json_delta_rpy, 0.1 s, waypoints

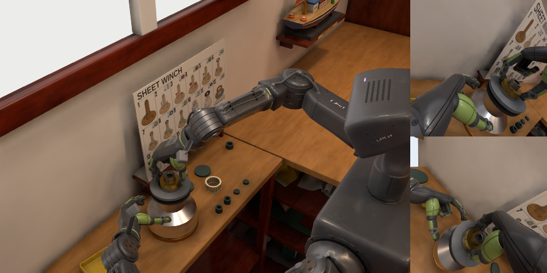R 539 27 176, 0 -2 -100, 97 25 -1, 50, tips 15 12 125, 24 77 125, 6 77 125, -10 40 66, -22 39 59. L 542 96 107, -12 -90 -43, -99 12 2, 88, tips 15 5 125, 24 -98 125, 7 -98 125, -10 -41 66, -21 -39 60. Base. Camera -53 669 979, 47 -64 -61, -81 -59 0

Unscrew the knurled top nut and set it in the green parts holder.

{"right": {"position": {"x": 0.2, "y": -0.2, "z": -0.1}, "rotation": {"roll": 0.1, "pitch": -0.1, "yaw": 1.4}, "grip": 0.36, "thumb": {"thumb_x": 0.6, "thumb_y": 10.1, "thumb_z": -1.0}, "index": {"index_x": -0.4, "index_y": -5.0, "index_z": -0.4}, "middle": {"middle_x": 0.0, "middle_y": -3.7, "middle_z": 0.0}, "ring": {"ring_x": 0.0, "ring_y": 0.0, "ring_z": -1.1}, "little": {"little_x": 0.1, "little_y": 0.3, "little_z": 0.2}}, "left": {"position": {"x": 0.3, "y": 0.1, "z": -0.5}, "rotation": {"roll": 0.6, "pitch": -0.3, "yaw": 0.5}, "thumb": {"thumb_x": 0.1, "thumb_y": 0.3, "thumb_z": -0.1}, "index": {"index_x": 0.4, "index_y": 0.6, "index_z": 0.7}, "middle": {"middle_x": 0.1, "middle_y": -0.2, "middle_z": 0.0}, "ring": {"ring_x": -0.1, "ring_y": -0.2, "ring_z": 0.3}, "little": {"little_x": 0.1, "little_y": 0.0, "little_z": 0.1}}, "base": {"forward": -0.5, "left": 0.4, "turn_left": 0.0}}
